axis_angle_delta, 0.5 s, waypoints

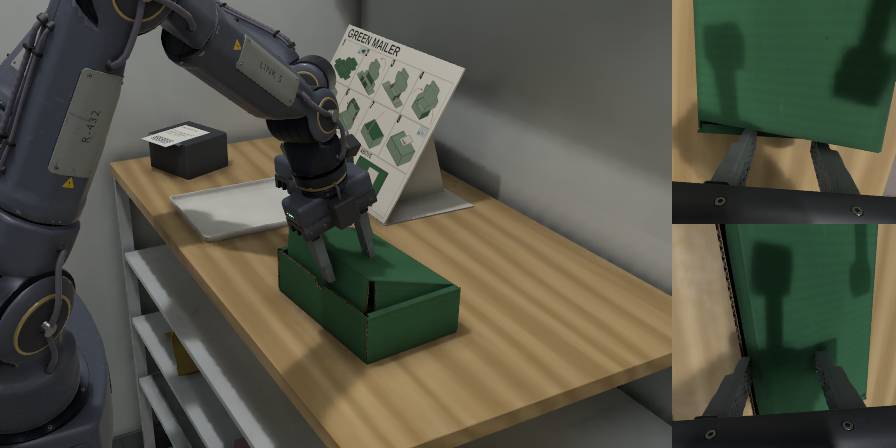R 495 -128 903, 30 2 -95, 95 7 30, 56. L 524 17 882, 1 -11 -99, -100 -7 0, 49. Base. Camera 17 -1002 1411, 42 80 -42, 89 -46 0

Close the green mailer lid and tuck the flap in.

right position: -1.1 -0.2 -1.0; rotation: -0.07 1.00 0.04 16.7; gripper: 8.4
left position: -0.8 3.4 3.0; rotation: 0.17 -0.95 -0.25 4.8; gripper: 4.5
base: 0.0 0.0 0.0
